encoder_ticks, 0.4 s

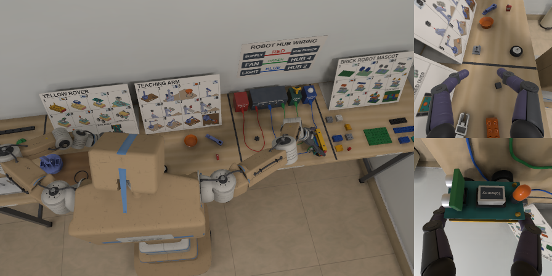R joints 81 66 -120 51 -47 -28 78, 324 -828 84, 2 -75 -66, 100 4 -2, 125, tips 0 -73 146, 0 69 147. L joints 81 58 -106 117 -25 5 154, 363 139 126, 16 -73 -66, -98 -20 -1, 54, tips 0 35 146, 0 -35 147. Torso joints 528. Base. Camera -248 -202 1437, 42 -4 -91, -7 -100 1
2966,2804,688,2625,1510,1731,2934,125,0,-73,146,0,69,147,2971,2709,838,3380,1762,2099,3794,54,0,35,146,0,-35,147,528,0,0,2048

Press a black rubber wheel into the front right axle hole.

2936,2789,691,2602,1528,1743,2941,111,0,-25,150,0,1,141,2971,2709,838,3379,1762,2100,3794,54,0,35,146,0,-35,147,528,0,0,2048
